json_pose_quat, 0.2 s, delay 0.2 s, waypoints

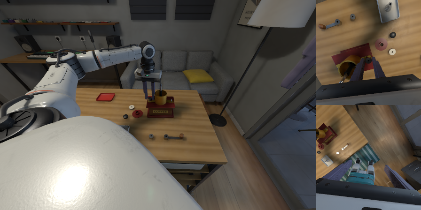R 370 -40 435, 0 0 -100, 0 -100 0, 128. L 434 461 122, 0 0 -100, -61 79 0, 30. Base. Head 47 42. Camera 127 61 510, 51 54 -67, 73 -68 0
{"right": {"position": [0.370, -0.040, 0.435], "rotation": [0.000, 1.000, 0.000, 0.000], "gripper": 0.128}, "left": {"position": [0.434, 0.461, 0.122], "rotation": [0.001, -0.321, 0.947, 0.000], "gripper": 0.030}, "base": [0.000, 0.000, 0.000], "head": [0.821, 0.732]}

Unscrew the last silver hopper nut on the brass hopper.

{"right": {"position": [0.371, -0.040, 0.435]}, "left": {"position": [0.434, 0.461, 0.123], "rotation": [0.001, -0.062, 0.998, 0.001], "gripper": 0.000}, "base": [0.000, 0.000, -0.001], "head": [0.815, 0.730]}
